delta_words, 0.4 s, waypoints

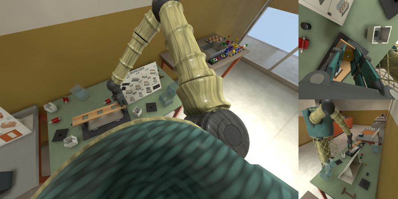R -230 725 431, 0 100 1, 67 0 -74, 25. Base. Head -34 57. Camera 1636, 0 84 54, 100 0 0

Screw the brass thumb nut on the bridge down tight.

R down 1 cw 48 tipleft 1 close 5 B500500500 E501500
